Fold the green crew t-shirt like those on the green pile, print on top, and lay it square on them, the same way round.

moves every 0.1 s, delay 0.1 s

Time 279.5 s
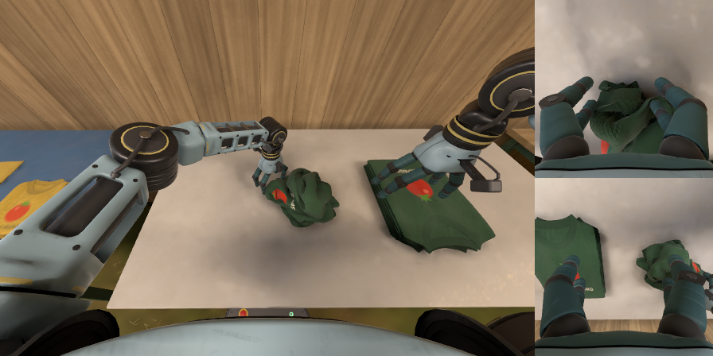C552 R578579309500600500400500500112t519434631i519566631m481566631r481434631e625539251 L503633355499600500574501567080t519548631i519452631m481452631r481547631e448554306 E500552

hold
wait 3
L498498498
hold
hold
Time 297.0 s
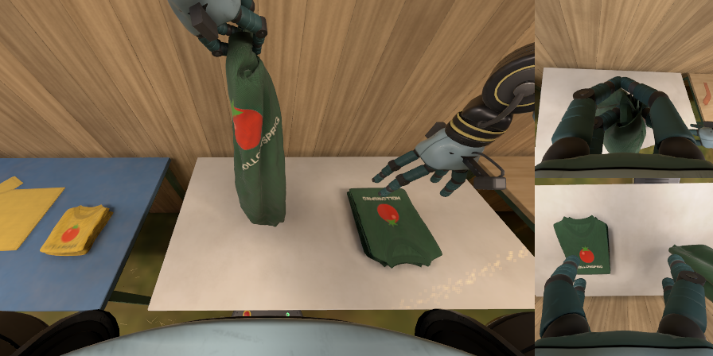C552 R578577309500600500400500500112t519434631i519566631m481566631r481434631e625540251 L489522346532565569594468487000t519501631i519492633m481503627r481522630e403511280 E500552

R499476498e500473500 L499476498e500474501
R499482498e500477500 L499481498e499478501
R499488499e500484500 L499488498e499485501
hold
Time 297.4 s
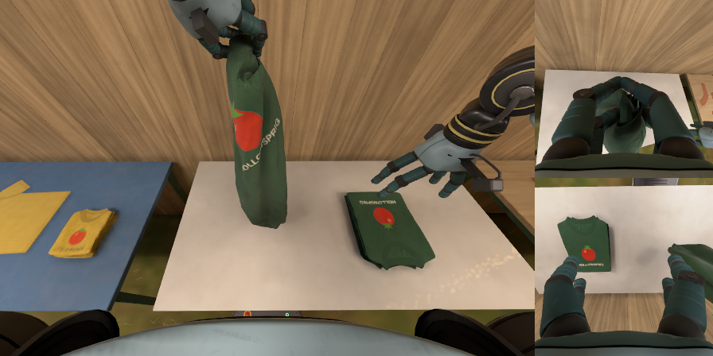C552 R578579309500600500400500500112t519434631i519566631m481566631r481434631e625540251 L489523345532565569594468486000t519501631i519492633m481503627r481522630e403511280 E500552

hold
hold
hold
hold
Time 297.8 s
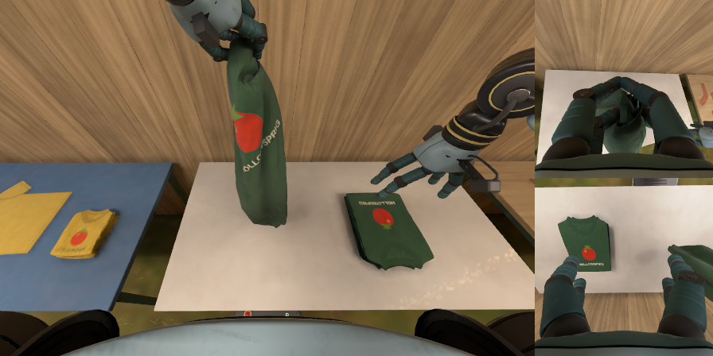C552 R578579309500600500400500500112t519434631i519566631m481566631r481434631e625539251 L489524345532565569594468487000t519501631i519492633m481503627r481522630e403510280 E500552

hold
hold
hold
E500495
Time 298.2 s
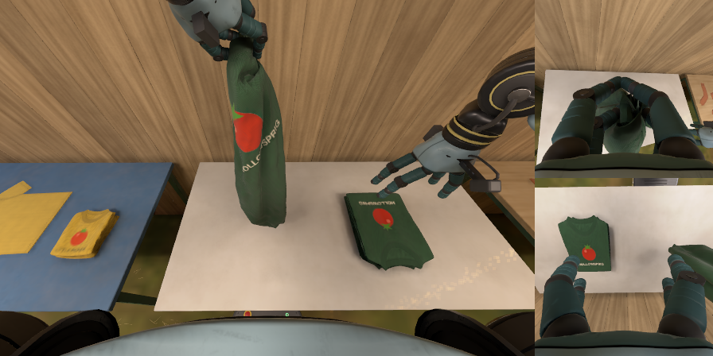C552 R578579309500600500400500500112t519434631i519566631m481566631r481434631e625539251 L489524345532565569594468487000t519501631i519492633m481503627r481522630e403510280 E500552

E500477
E500454
E500441
E500450
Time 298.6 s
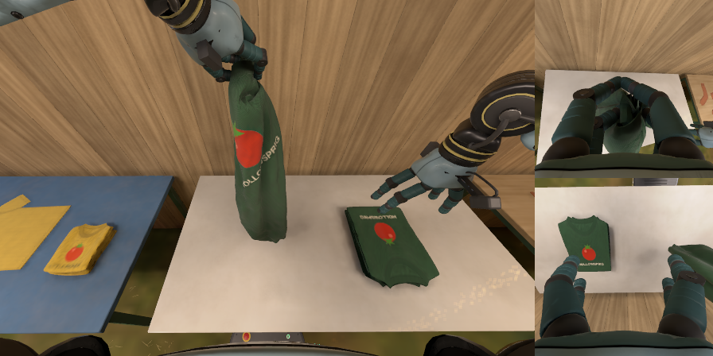C546 R578581308500600500400500500112t519434631i519566631m481566631r481434631e625541249 L489526344532565569594468487000t519501631i519492633m481503627r481522630e403512279 E500546

hold
hold
hold
hold
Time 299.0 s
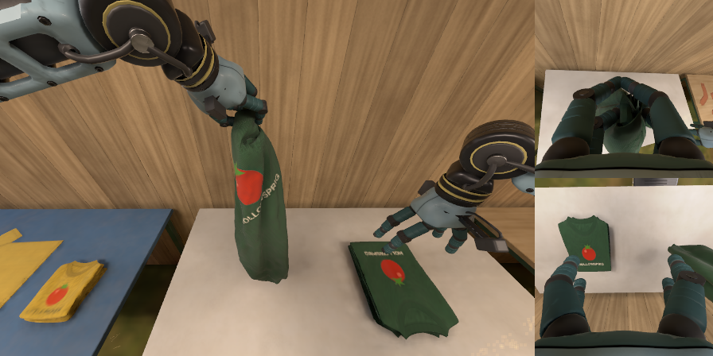C539 R578583306500600500400500500112t519434631i519566631m481566631r481434631e625543248 L489528342532565569594468487000t519501631i519492633m481503627r481522630e403514277 E500538

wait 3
R495498502504495502500t500502500i500498500m500498500r500502500 L498498498501505500500
R491497506507490505500t500512500i500488500m500488500r500512500 L497498497501510500500
R488497508510487507500 L496499497500514500500
R486497509511486508500t500511500i500489500m500489500r500511500 L496499497500515500500
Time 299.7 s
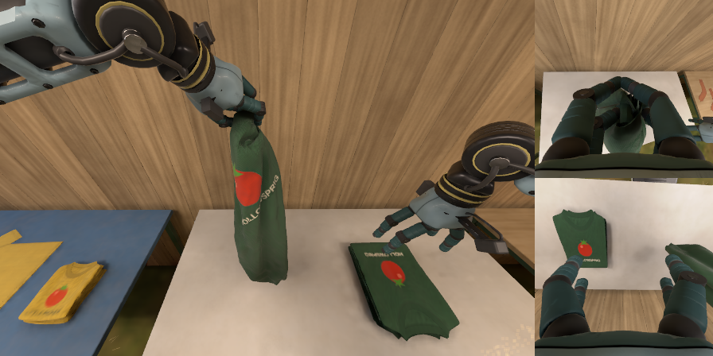C538 R577583308497600504400497493102t519441632i519560632m481560632r481440632e625544247 L489528342536565567593468481000t519501631i519492633m481503627r481522630e402515277 E500538

R486497509511485508500t500506500i500494500m500494500r500506500 L496499497500515500500
R486497510511485508500t500508500i500488501m500488501r500512501 L497498497500515499500
R487497510511485508500t500503500i500497500m500497500r500503500 L497499497500515499500m500531471
R487497510512486508500t500502499i500497499m500497499r500503499 L498499497500515499500
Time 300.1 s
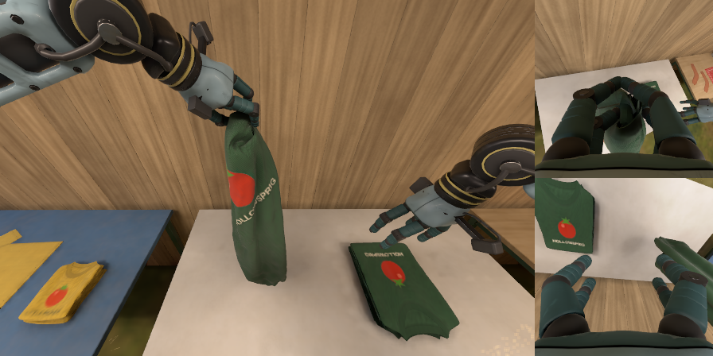C538 R572582312486598515404490475081t519451631i519548632m481548632r481452632e626547245 L488528341547565560588468465000t519501631i519492633m481503627r481522630e398519277 E500538

R487497510512486508500t500512499i500484499m500484499r500516499 L497499496500515500500
R487497510512486508500t500501500i500501500m500501500r500499500 L497499496500515500500
R487497510511485508500t500498500i500503499m500503499r500497499 L497499497500515500500
R487497510511485507500 L497500497500515500500
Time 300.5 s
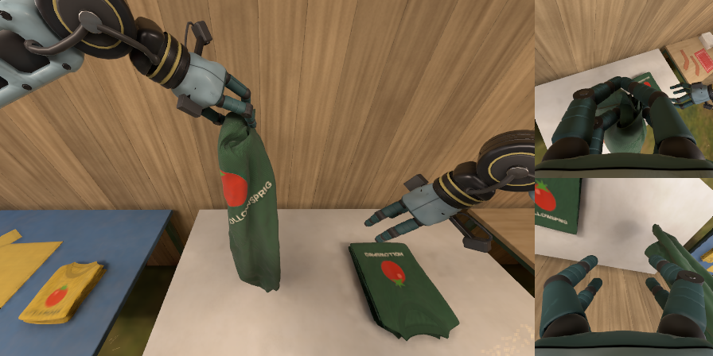C538 R568581316474593524410486458069t519457631i519542632m481542632r481458632e627549243 L488528340557565551581468450000t519501631i519492633m481504627r481522630e396523278 E500538

R487497510511485507500t500497500i500504499m500504499r500496499 L497499497500515500500
R487497510512486508500 L497499497500515499500m500531472
R488497510512486508500 L498499497500515499500
R488497510512486508500 L498499497500516499500
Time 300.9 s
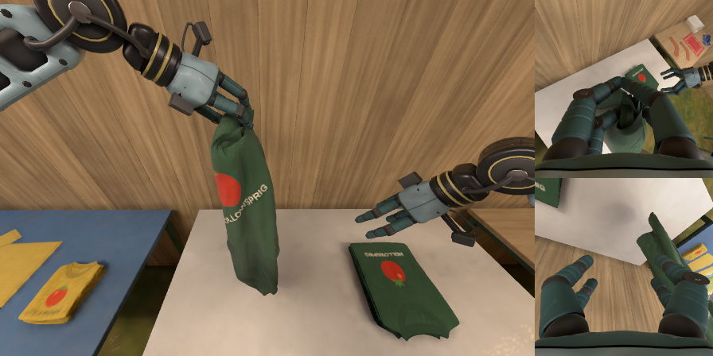C538 R563580320461587530420485441080t519452631i519548631m481548631r481452631e627551242 L488528340565564540571467437000t519501631i519492633m481504627r481523630e395527279 E500538

R488497510511485508500 L498499497500516500500
R487498510511485508500 L498499497500515500500
R487498511511485508500 L498499497500515500500e504504506
R487497511511486508500 L498500497500515500500
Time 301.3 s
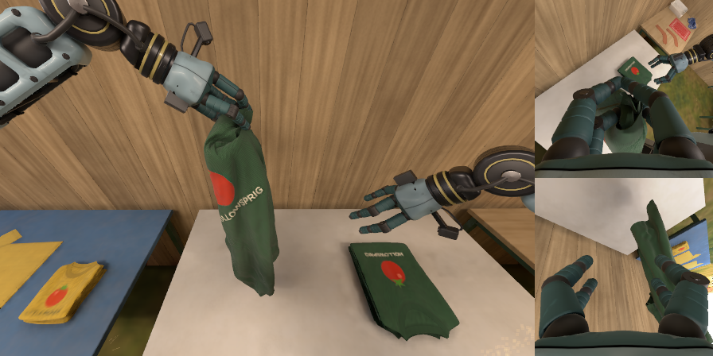C538 R559579324448579533433486427080t519452631i519548631m481548631r481452631e627552242 L487528339571564528558467426000t519501631i519492633m481504627r481523630e396530281 E500538

R487497511511486508500 L497499497500515500500
R487498510511486508500 L497499497500515500500
R487498510512486508500 L498499497500515500500
R488498511512486508500 L498499497500515500500
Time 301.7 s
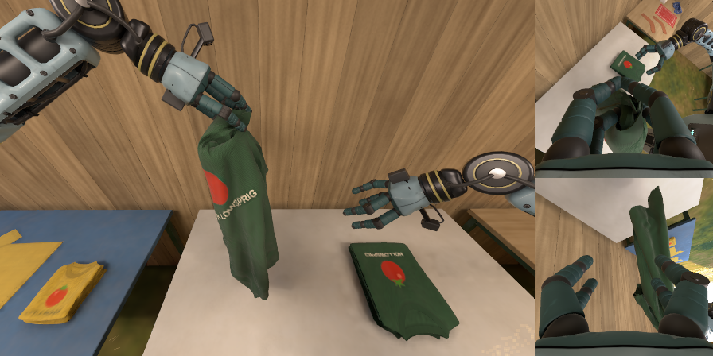C538 R554579328436569532448491415080t519452631i519548631m481548631r481452631e627551243 L487528338575564515544467417000t519501631i519492633m481504627r481523630e398531283 E500538

R488497511512486508500 L498499497500515500500
R488497511511486507500 L498499497500514499500
R491498507508490505500 L498499497500510499500
hold
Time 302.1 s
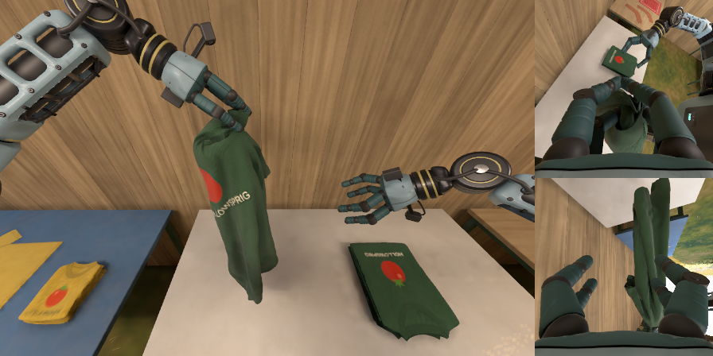C538 R550578332425559529463499407080t519452631i519548631m481548631r481452631e626549247 L486528338577564502530467410000t519501631i519492633m481504627r481523630e401533287 E500538

L499499498
hold
hold
hold
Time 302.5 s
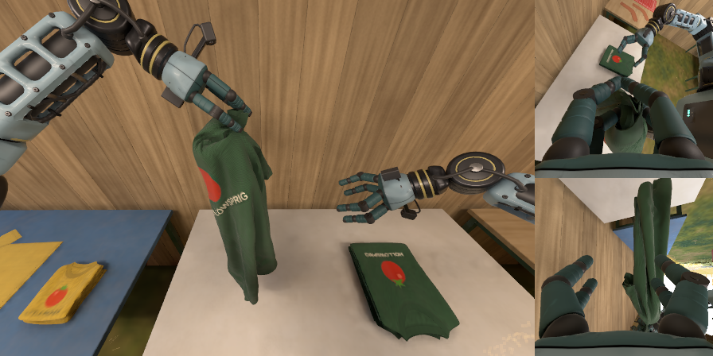C538 R549578332423557528466500406080t519452631i519548631m481548631r481452631e626549248 L486528337577564500527467409000t519501631i519492633m481504627r481523630e402533287 E500538

hold
R499499499
R498499497
hold
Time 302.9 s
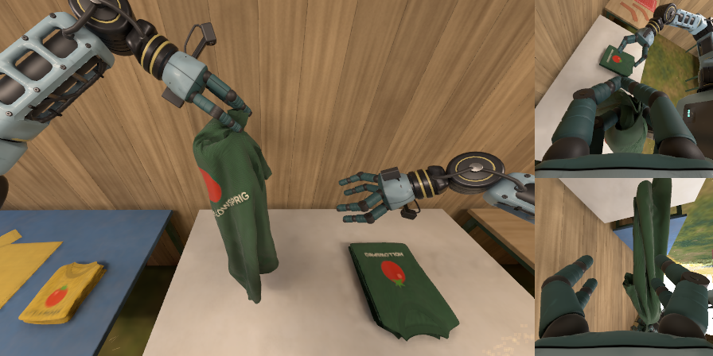C538 R549578332423557528466500406080t519452631i519548631m481548631r481452631e626549248 L486528337577564500527467410000t519501631i519492633m481504627r481523630e402533287 E500538

hold
hold
hold
hold
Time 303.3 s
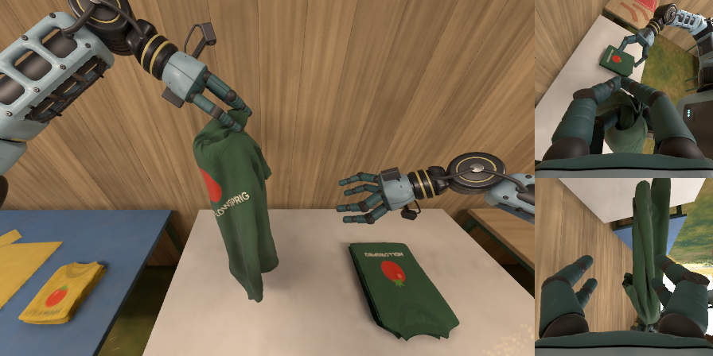C538 R549578332423557528466500406080t519452631i519548631m481548631r481452631e626549248 L486528337577564500527467410000t519501631i519492633m481504627r481523630e402533287 E500538

hold
hold
hold
hold
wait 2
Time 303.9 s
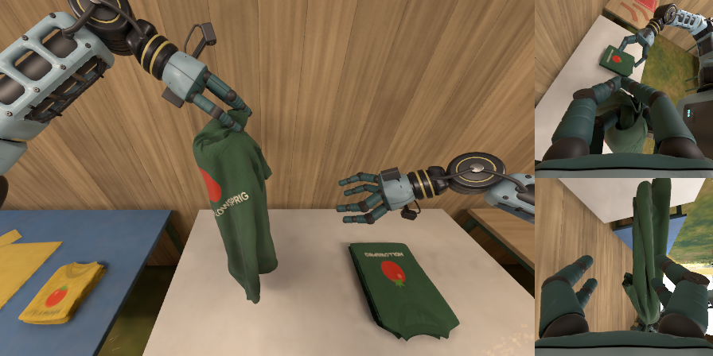C538 R549578332423557528466500406080t519452631i519548631m481548631r481452631e626549247 L486528337577564500527467410000t519501631i519492633m481504627r481523630e402533287 E500538

hold
hold
hold
hold
R497499497500497501500i500498500m500498500r500502500 L498499494501504501500
